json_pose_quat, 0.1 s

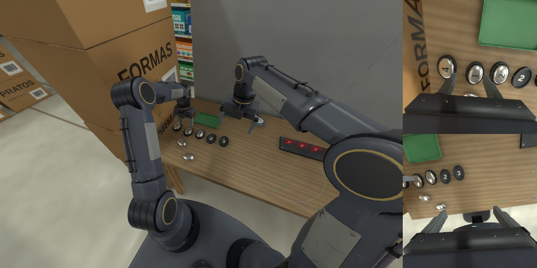R 441 68 1105, 0 0 -100, 0 -100 0, 110. L 535 368 909, 0 0 -100, 8 -100 0, 62. Camera 43 34 1501, 58 27 -77, 42 -91 0
{"right": {"position": [0.441, 0.068, 1.105], "rotation": [0.001, 1.000, 0.000, -0.001], "gripper": 0.110}, "left": {"position": [0.535, 0.368, 0.909], "rotation": [0.000, 0.999, 0.039, 0.000], "gripper": 0.062}}

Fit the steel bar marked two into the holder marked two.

{"right": {"rotation": [0.000, 1.000, 0.000, -0.001]}, "left": {"position": [0.536, 0.316, 0.907], "rotation": [0.001, 0.999, 0.039, -0.001]}}
